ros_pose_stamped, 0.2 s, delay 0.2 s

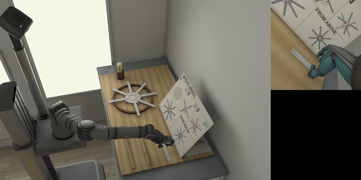R 615 -253 51, 0 0 -100, 100 1 0, 18, tips 14 19 91, 14 61 92, 5 37 63. Base. Camera 262 -1071 1330, 16 71 -69, 97 -23 -2
pose: {position: {x: 0.6150, y: -0.2526, z: 0.0510}, orientation: {x: -0.704, y: -0.710, z: -0.002, w: 0.000}}
gripper: {position: 0.0175}
thumb: {thumb_x: 0.0137, thumb_y: 0.0188, thumb_z: 0.0909}
index: {index_x: 0.0139, index_y: 0.0611, index_z: 0.0919}
middle: {middle_x: 0.0051, middle_y: 0.0367, middle_z: 0.0626}
base: {forward: 0.0000, left: 0.0000, turn_left: 0.000}

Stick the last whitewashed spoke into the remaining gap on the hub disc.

pose: {position: {x: 0.6184, y: -0.2527, z: 0.0351}, orientation: {x: -0.704, y: -0.710, z: -0.002, w: 0.000}}
gripper: {position: 0.0153}
thumb: {thumb_x: 0.0137, thumb_y: 0.0196, thumb_z: 0.0894}
index: {index_x: 0.0139, index_y: 0.0565, index_z: 0.0904}
middle: {middle_x: 0.0051, middle_y: 0.0367, middle_z: 0.0610}
base: {forward: 0.0001, left: 0.0000, turn_left: 0.000}
